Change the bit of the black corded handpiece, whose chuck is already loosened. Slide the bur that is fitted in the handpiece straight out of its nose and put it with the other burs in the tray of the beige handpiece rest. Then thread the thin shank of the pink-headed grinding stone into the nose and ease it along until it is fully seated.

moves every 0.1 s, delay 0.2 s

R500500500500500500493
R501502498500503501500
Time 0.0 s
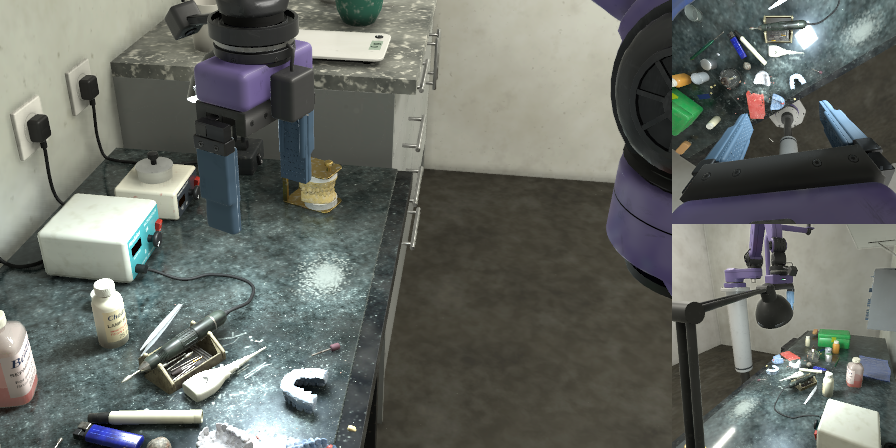C531 R485583397500600500552500586094e512474363

R503506494501507502480
R505511489502513504500
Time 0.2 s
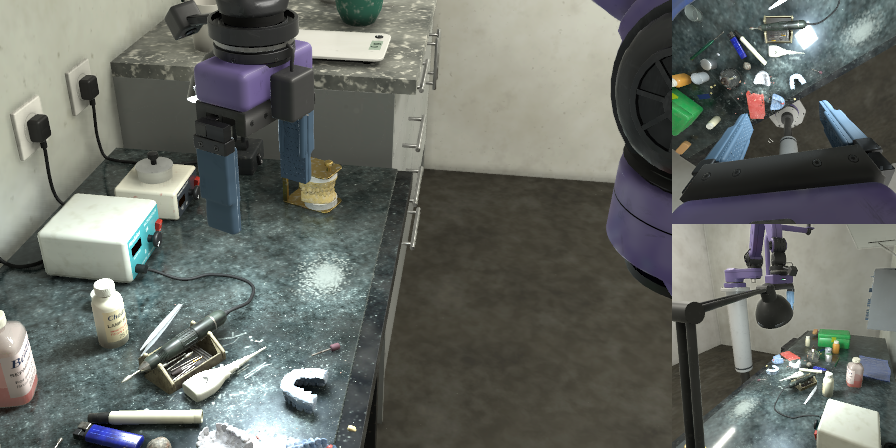C531 R485583397499600500552500585093e512474363

R507515484503518506480
R508519482503523508500
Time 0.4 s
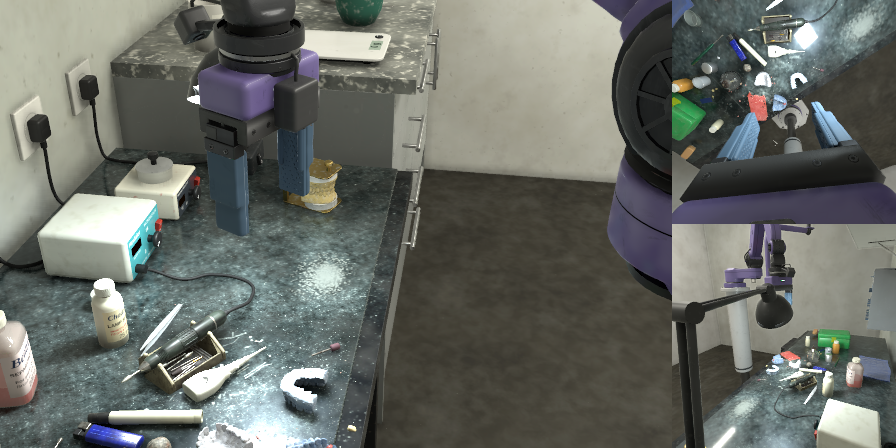C531 R486585395497600501558501581074e512474363

R505523481503528509481
R501525484501530507500
